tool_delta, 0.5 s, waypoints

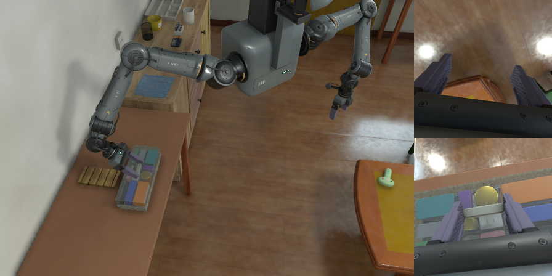R -309 1207 926, 68 73 -9, -13 0 -99, 61. L 656 1347 1386, 0 100 0, 75 0 66, 94. Base. Camera 1974, -2 74 67, 100 2 0

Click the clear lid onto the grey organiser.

R491500510500500500489 L500501500 B500500500
